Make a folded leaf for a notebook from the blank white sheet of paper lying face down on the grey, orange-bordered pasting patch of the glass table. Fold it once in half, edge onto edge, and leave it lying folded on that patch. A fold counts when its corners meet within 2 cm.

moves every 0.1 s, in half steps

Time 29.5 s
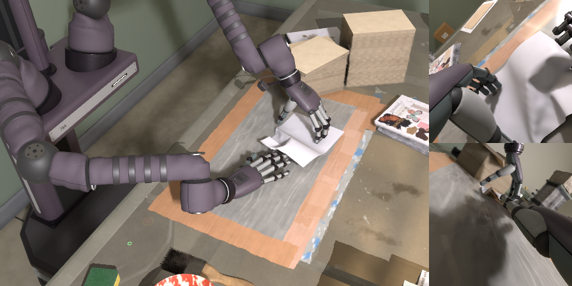C541 R509740477534589529568455558031t561618583i527659610m505670616r481661611l459633600e385679452 L544726525494600504420493560112t515522638i521394640m504394640r488394636l472392619e467617590

R445498445e454510480 L439506445
R449498447 L442506446m501500501
R453498452 L445506454m501501502
R461498462 L453506461
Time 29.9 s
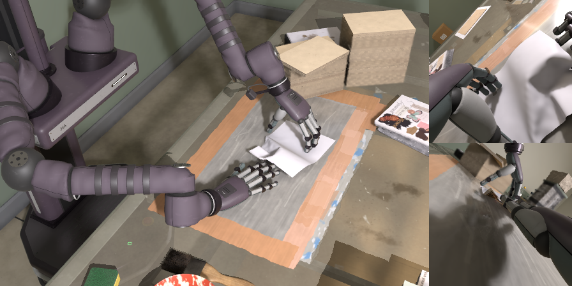C541 R500740467534589530568455558031t561618583i527659610m505670616r481661611l459633600e377680449 L536726516494600504420493560112t515522638i521394640m504394640r488394636l472392619e462613580

R470498471 L461508471
R479498481 L473508482
L482506491
L489496501
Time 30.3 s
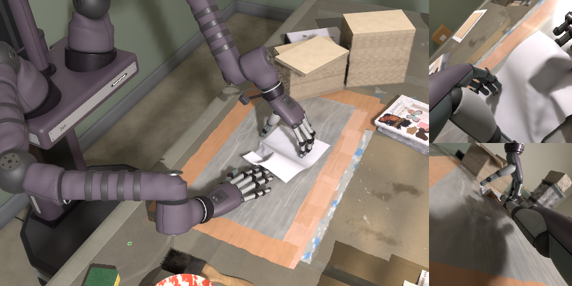C541 R497740463534589530568455558031t561618583i527659610m505670616r481661611l459633600e374680447 L532726512495600504420493560112t515522638i521394641m504394641r488394636l472392619e459612576

L492486506
L500480522m500501500
R499498503 L509476540
L515482557m499500499
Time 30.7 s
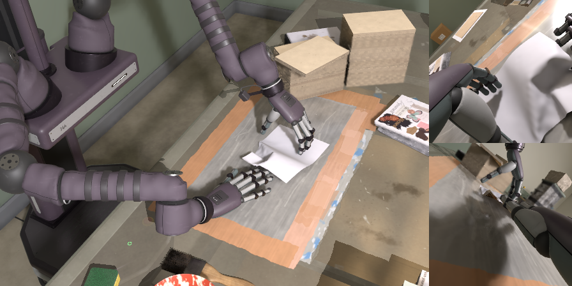C541 R496740463534589530568455558031t561618583i527659610m505670616r481661611l459633600e374680447 L532724515493600505420492560111t515522638i521394641m504395641r488394636l472392619e460610580

L517486565
L520494571e516494550
L520500571e515496548
L517508565e515502539
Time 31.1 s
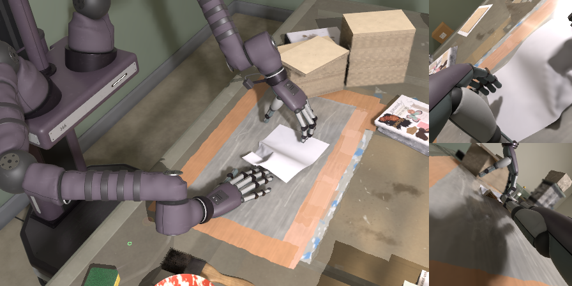C541 R496740463534589530568455558031t561618583i527659610m505670616r481661611l459633600e374680447 L535722525493600505420492560111t515522638i521394641m504395641r488394636l472392619e462608587

L513510556
L507510537
L504504521
hold
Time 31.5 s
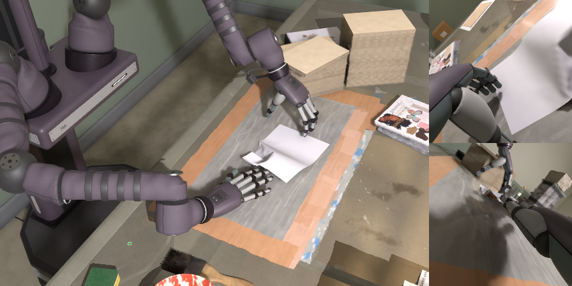C541 R497740463534589530568455558031t561618583i527659610m505670616r481661611l459633600e374680447 L537724532493600505421492560111t515522638i521394641m504395641r488394636l472392619e463608591

hold
hold
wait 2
R497504499498500501500 L504504504
R498510496497500504500 L510510506
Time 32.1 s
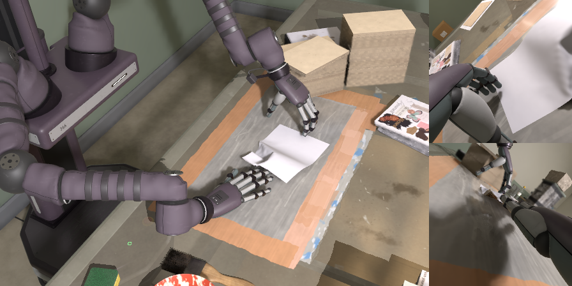C541 R496740463534589529568455558031t561618583i527659610m505670616r481661611l459633600e374680447 L538724533493600505420491560111t515522638i521394641m504395641r488394636l472392619e463608591

R498516496494500505500 L510516506
R500516496494500505500 L504518503
R499510498496502504500 L499514503
Lm500499500
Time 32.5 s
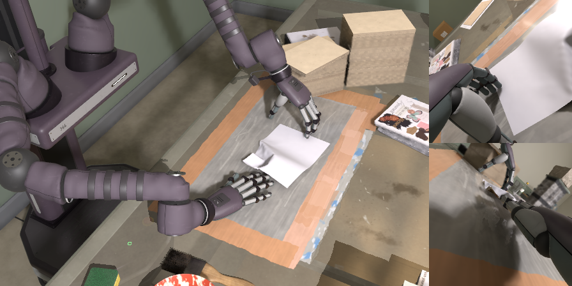C541 R496743462531591527569459559031t561618583i527659610m505670616r481661611l459633600e375679448 L539726533494600504420492560111t515522638i521395640m504396640r488394636l472392619e464610590

Lm500498500
hold
L495508503m500497500
Lm500497501
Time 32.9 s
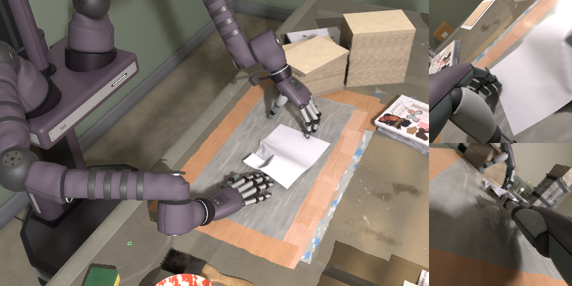C541 R496743462531591526570459559031t561618583i527659610m505670616r481661611l459633600e376679447 L539726533494600504420493560111t515522638i521395640m504395640r488394636l472392619e463610590

Lm500497501
hold
R501498502 Lm500497501
hold
Lm500496501
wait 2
R494500496497500504500
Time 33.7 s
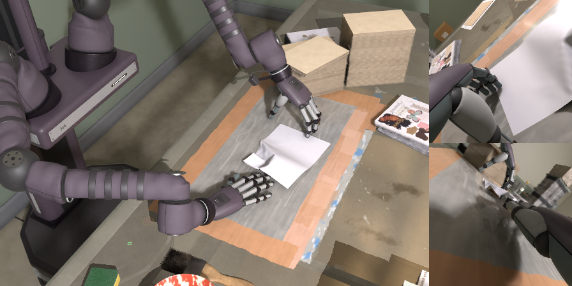C541 R496743462531591526570459559031t561618583i527659610m505670616r481661611l459633600e376679448 L539726533494600504420493560111t515522638i521395641m504395640r488394636l472392619e463610589

R487502493494500505500
R483504488493500508500 Lm499496501
R483504488493500508500 Lm499495501
R488502490
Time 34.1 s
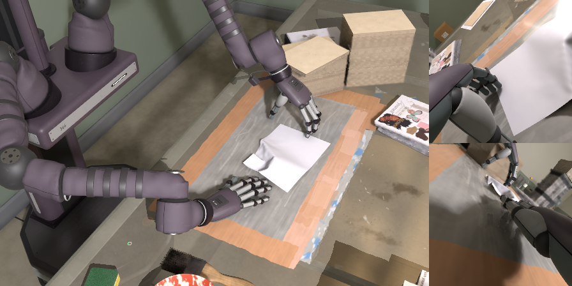C541 R494744460527593523571464560031t561618583i527659610m505670616r481661611l459633600e375677447 L539726533494600504420493560112t515522638i521395641m504395641r488394636l472392619e463610589

hold
hold
hold
hold
L493494504
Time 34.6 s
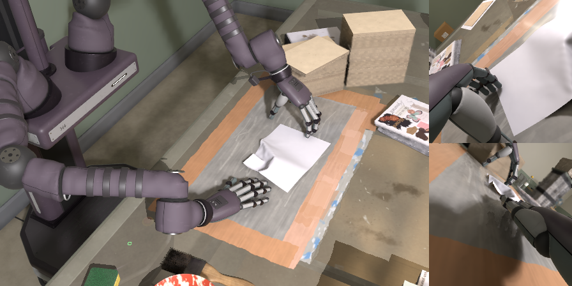C541 R494744460527594523571465561031t561618583i527659610m505670616r481661611l459633600e375676446 L539726533494600504420493560112t515522638i521395641m504394641r488394636l472392619e463610589

L495478498t500493501i500506500m500504500r500506500l500507502
L504466476499500498500t500491501i500511500m500511500l500508501
L512458449494498492500i500505500r500506500
L511460419492498488500t500496500i500504500m500504500r500505500l500503500
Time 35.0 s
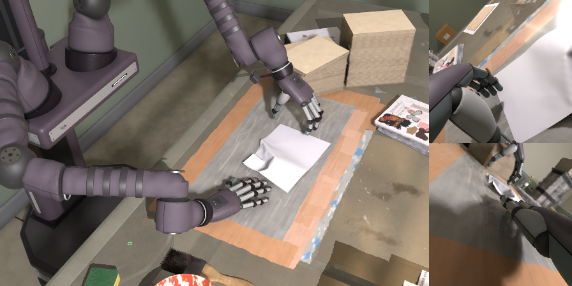C541 R494744460527594522571465561031t561618583i527659610m505670616r481661611l459633600e375676446 L541721528496600503420495560094t515513639i521403641m504403641r488401635l472400620e463609591

L502464396492498488500t500496501l500502500
L480472385494498492500t500492501i500505500m500501499
L458482380t499500500i500501500m500502500
L442488379t500503499e462510420
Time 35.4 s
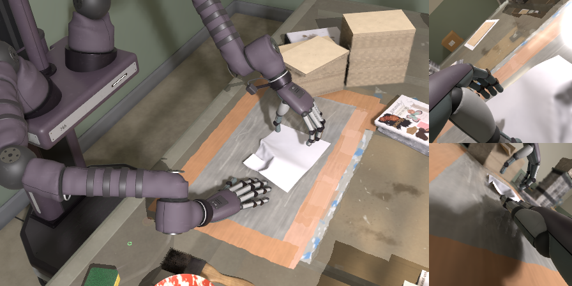C541 R494744460527594523571465561031t561618583i527659610m505670616r481661611l459633600e375676446 L538717509500600500419500559088t515509640i521406641m504404641r488404635l472402621e458610577

L435496383499500498500e465514426
L438510395i500499500
R499498503 L445528413
L461540439
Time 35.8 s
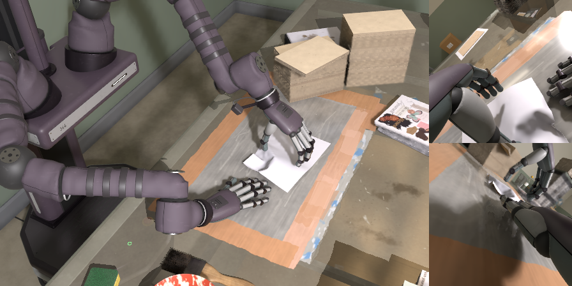C541 R494744460527594523571465561031t561618583i527659610m505670616r481661611l459633600e375676446 L528720492501600500419501559091t515511639i521405641m504405641r488404635l472402621e452612565

L474546466
L488546486
L494540496
L498526501
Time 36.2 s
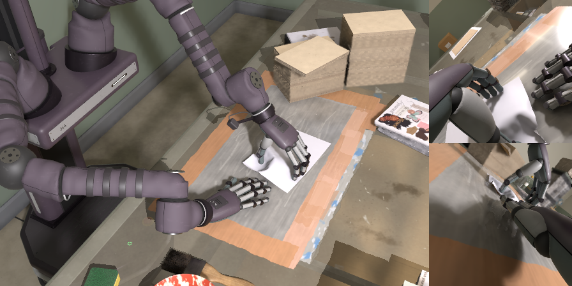C541 R494744460527594523571465561031t561618583i527659610m505670616r481661611l459633600e375676446 L526727488501600500419501559091t515511639i521405641m504405641r488404635l472402621e448617556

hold
hold
L497506504
Lt500499501
Lt500496501i500501500m500501500r500507500l500506500
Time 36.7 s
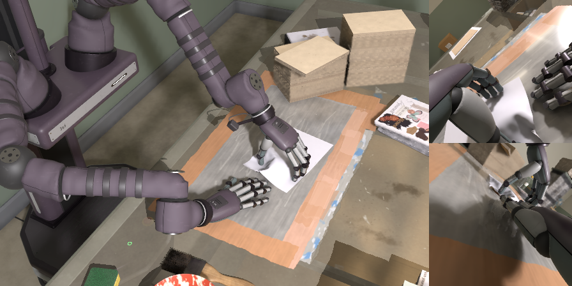C541 R494744460527594523571465561031t561618583i527659610m505670616r481661611l459633600e375676446 L527728488501600499419501559091t515512640i521405641m504406640r488405635l472402621e447618554

Lt500491501i500504500m500502500
Lt501490501
hold
Lt501493501i500503500m500502500r500501500l500502500
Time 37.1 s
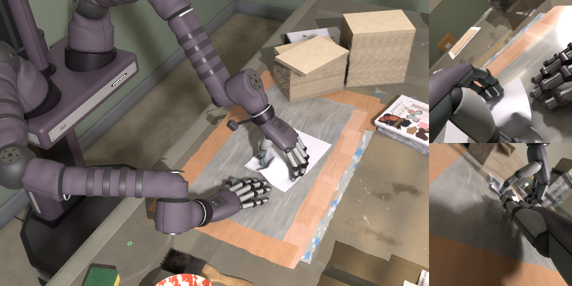C541 R494744460527594523571465561031t561618583i527659610m505670616r481661611l459633600e375676446 L526727488501600500419501559084t514507640i521408640m504407640r488411635l472408621e448618555

Lt501493501r500502500
Lm500502500l500502500
Lt501493500i500502500m500502500
Li500502500r500501500l500501500
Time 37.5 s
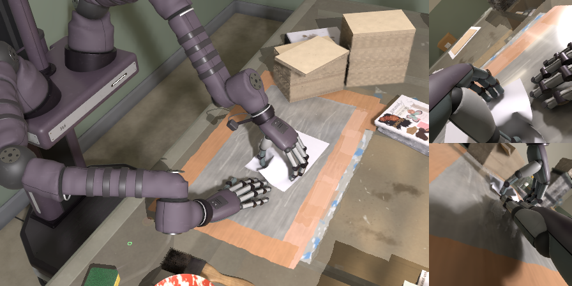C541 R494744460527594523571465561031t561618583i527659610m505670616r481661611l459633600e375676446 L526727488500600500419501559078t515504640i521411640m504410640r488413636l473410621e448618555

Li500503500m500502500r500502500l500502500
Lm500502500r500503500l500503500
R498496501498500501500 Lt500497500l500503500
R488488490499498503500 L500490504m500502500r499502500
R474476475497496504500 L499470503
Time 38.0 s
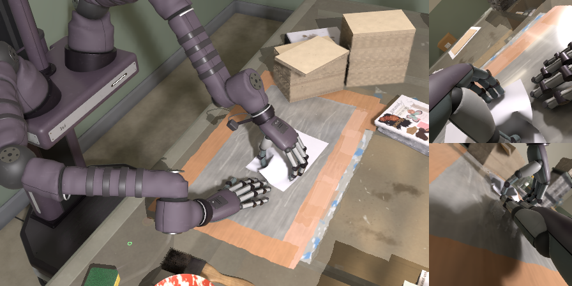C541 R493744459526594522571466561031t561618583i527659610m505670616r481661611l459633600e375675446 L526727488500600500419500559074t515502639i521413640m504412640r488416636l473414621e448618555

R457462459496496504500 L485462501r500502500l500502500
R447452453494498505500 L463464498i500501500m500501500
R443448448494498505500e457468481 L447478497t500504500i500498500m500499500r500494500l500494500
R441448449495500507500 L445486498t500506500i500497500m500497500r500492500l500491500
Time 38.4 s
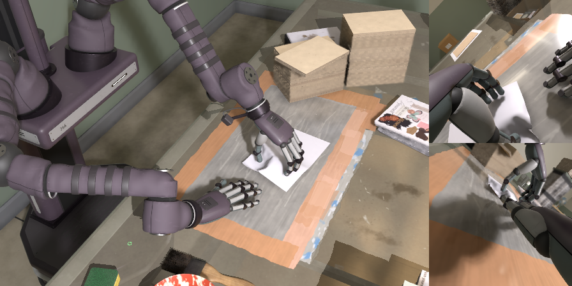C541 R485737451523595520571469563031t561618583i527659610m505670616r481661611l459633600e369670443 L522722488501600499419501559073t515501640i521413640m504413640r488416636l473413621e443613554

R449452456496500506500 L460492500i500497500
R466468472
hold
hold
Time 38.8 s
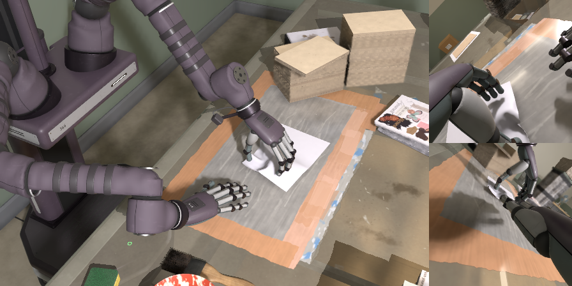C541 R479732445521596518572472564031t561618583i527659610m505670616r481661611l459633600e364666441 L517721487501600499419501559080t515506640i521410640m504410640r488410636l473407621e436611550

hold
R494492496 L497496504
R487488493498500501500
R485484487 L497496504
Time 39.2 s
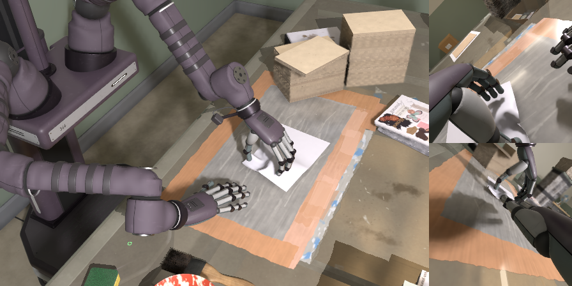C541 R478731444521596518572472564031t561618583i527659610m505670616r481661611l459633600e363665441 L517721487501600499419501559080t515506640i521410640m504410640r488410636l473407621e436611550

R483484488496500502500 L496496504500502500500
R489486492
R494492496
hold
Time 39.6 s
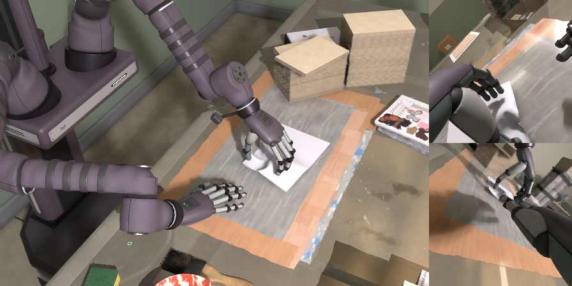C541 R476729443520597517572474564031t561618583i527659610m505670616r481661611l459633600e362663440 L517721487501600500420501560080t515506640i521410640m504410640r488410636l473407621e436610550

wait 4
L500498504
L501498506
hold
hold
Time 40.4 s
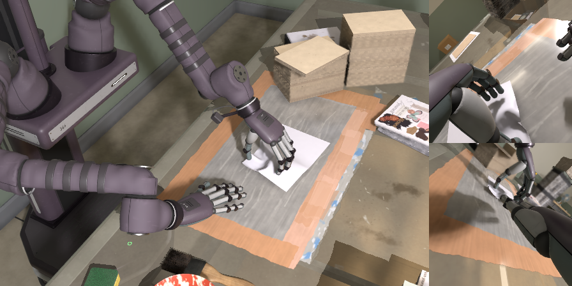C541 R476729442520597517572474564031t561618583i527659610m505670616r481661611l459633600e362663440 L517721488501600500420501560080t515506640i521410640m504410640r488410636l473407621e436610550

hold
hold
L499508503
L500524504
L500534504
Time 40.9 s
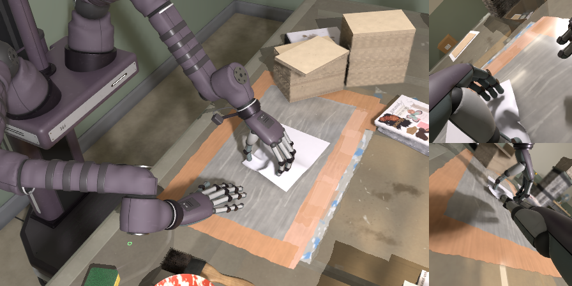C541 R476729442520597517572474564031t561618583i527659610m505670616r481661611l459633600e362663440 L517723488501600500420501560080t515506640i521410640m504410640r488410636l473407621e436611549

L498536505
L500528504
L500520504
L499514503
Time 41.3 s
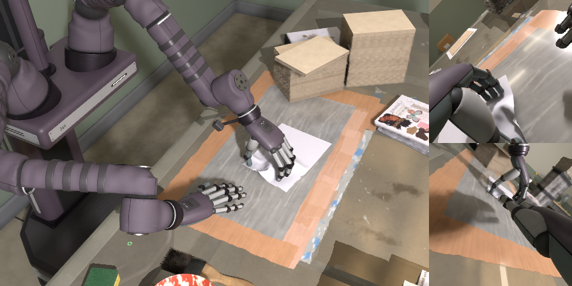C541 R476729442520597517572474564031t561618583i527659610m505670616r481661611l459633600e362663440 L517727488501600499420501560081t515506639i521410640m504410640r488410636l473407621e433616544

L499510503
R499498503
L498508505
L498506505m501500501
L497504504
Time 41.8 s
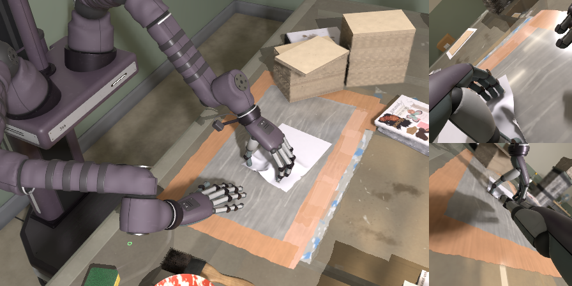C541 R476729442520597517572474564031t561618583i527659610m505670616r481661611l459633600e362663440 L517727488501600499420501560081t515506639i521410640m504410640r488410636l473407621e434616545

Lt500512500i500487500m501487501r500488500l500489500
Lt500514500i500484500m500484501
Lt501511499i500489500m500485500
Lt501507498i500499500m500488499r500498500
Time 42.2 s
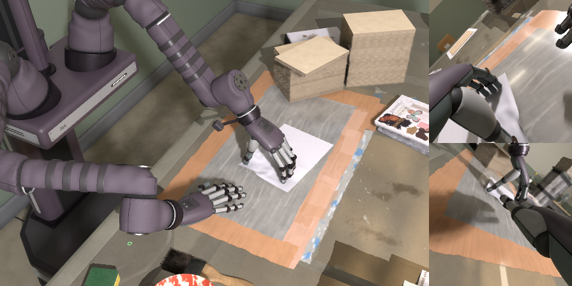C541 R476729442520597517572474564031t561618583i527659610m505670616r481661611l459633600e362663440 L517728488501600499420501559109t515519639i521396641m505396640r487398636l473396621e433616544

Lt501503499i500501500m500496500r500503500l500503500
L497502504t500495501i500503500m499504500r500505500l500504500
Lt500492502i500503500m499505500l500503500
Lm500506500
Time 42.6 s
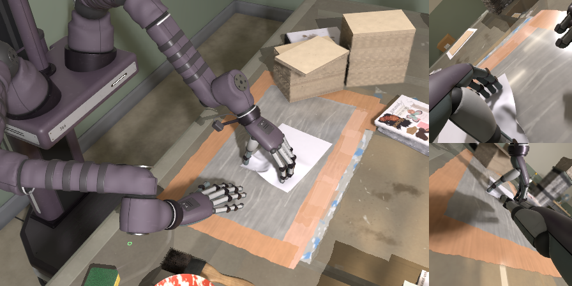C541 R476729442520597517572474564031t561618583i527659610m505670616r481661611l459633600e362663440 L517728488501600500420501560103t515517640i521399641m504399640r487403636l473400621e433616544

Lt500494502i500503501m500504501r500502500l500502500
Lt500496501i500502500m500503500r500502500l500503500
Lt500497500
Lt500499500i500499500m500501500
